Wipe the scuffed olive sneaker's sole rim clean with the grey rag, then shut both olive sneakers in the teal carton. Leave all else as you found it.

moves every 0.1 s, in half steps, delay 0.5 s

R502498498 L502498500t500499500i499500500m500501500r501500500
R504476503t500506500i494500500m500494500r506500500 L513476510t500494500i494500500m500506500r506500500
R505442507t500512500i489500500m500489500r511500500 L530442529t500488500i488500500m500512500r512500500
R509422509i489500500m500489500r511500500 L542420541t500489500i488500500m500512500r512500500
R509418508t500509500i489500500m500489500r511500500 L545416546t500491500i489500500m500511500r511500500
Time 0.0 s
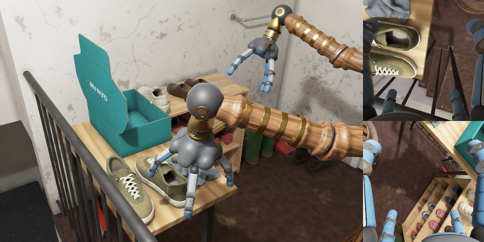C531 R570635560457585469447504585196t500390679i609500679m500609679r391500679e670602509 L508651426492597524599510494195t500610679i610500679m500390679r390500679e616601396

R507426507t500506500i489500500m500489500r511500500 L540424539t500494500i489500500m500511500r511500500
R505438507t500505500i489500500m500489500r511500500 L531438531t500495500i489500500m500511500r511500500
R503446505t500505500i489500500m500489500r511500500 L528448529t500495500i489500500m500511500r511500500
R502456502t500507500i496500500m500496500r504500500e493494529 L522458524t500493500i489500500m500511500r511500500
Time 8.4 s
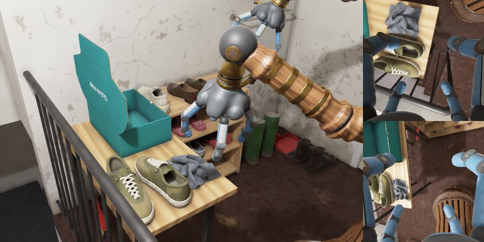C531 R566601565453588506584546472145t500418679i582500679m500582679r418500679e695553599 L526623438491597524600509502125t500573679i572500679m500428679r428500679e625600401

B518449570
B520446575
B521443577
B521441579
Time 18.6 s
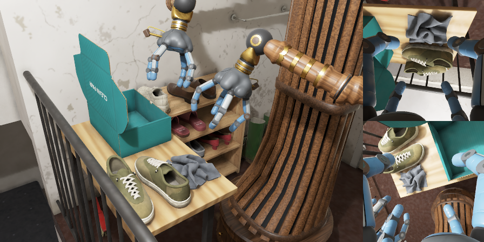C531 R489623528479588458555546570145t500418679i582500679m500582679r418500679e501574661 L530641491455589488588542479125t500573679i572500679m500428679r428500679e646600443

R504536501e498540498 L502536500e498542502
R502528500e496538497 L502530500e496540501
R502516500e494526497 L502518500e496530499
R502506500
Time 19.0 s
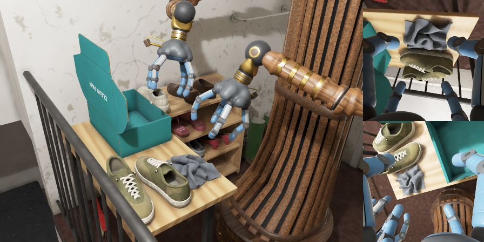C531 R489632528479588458555546570145t500418679i582500679m500582679r418500679e501583661 L530650491455589488588542479125t500573679i572500679m500428679r428500679e646609442

hold
hold
hold
hold
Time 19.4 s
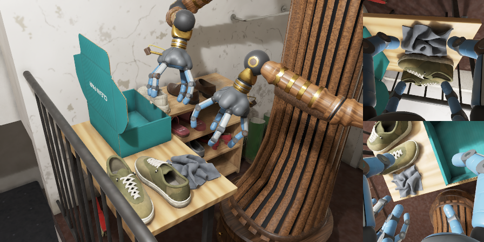C531 R489639528479588458555546570145t500418679i582500679m500582679r418500679e501591661 L530657491455588489588542479125t500573679i572500679m500428679r428500679e646617443

L475522492502500488500
L450546484506500477500
L438554484509500471500
L440554482509500471500
L442552483508500473500
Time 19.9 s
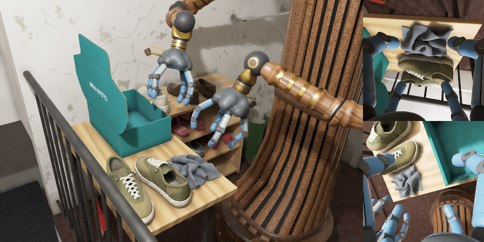C531 R489639528479588458555546570145t500418679i582500679m500582679r418500679e501591661 L530657491455589488588542479125t500573679i572500679m500428679r428500679e646617443

L446548483506500475500
L467528489505500485500
hold
hold
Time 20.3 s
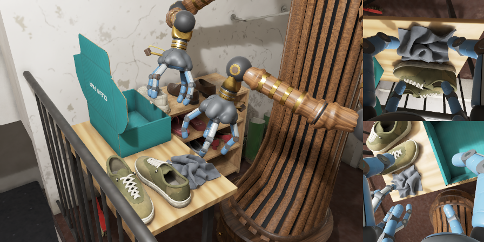C531 R489639528479588458555546570145t500418679i582500679m500582679r418500679e500591660 L519667488472596493594527481125t500573679i572500679m500428679r428500679e628619447

hold
hold
L500500500
L500518500501500496500t500495500i495500500m500505500r505500500
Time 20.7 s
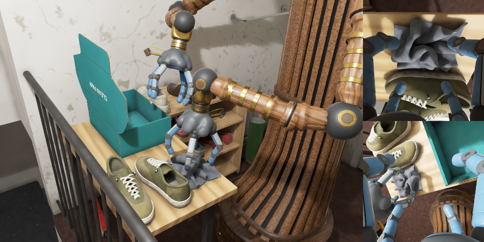C531 R489639528479588458555546570145t500418679i582500679m500582679r418500679e501591661 L510675486488599497598511482125t500573679i572500679m500428679r428500679e616617449

L500550500502500490500
L502564500502500488500t500495500i495500500m500505500r505500500e480500509
L502556500t500495500i495500500m500505500r505500500e489502508
L502536498t500495500i495500500m500505500r505500500e499504506
